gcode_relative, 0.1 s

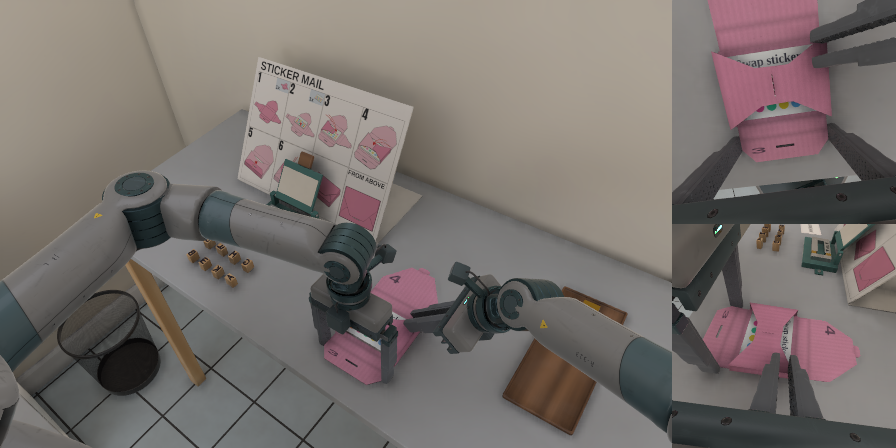R 582 -222 38, 22 67 -71, 95 -31 0, 13. L 499 -133 14, -4 1 -100, -31 -95 0, 125. Camera 34 -343 845, 65 30 -70, 33 -94 -10

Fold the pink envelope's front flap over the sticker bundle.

T2 G91 G1 X1.1 Y-0.8 Z1.4 A1.3 B3.5 C-0.1 S119.2
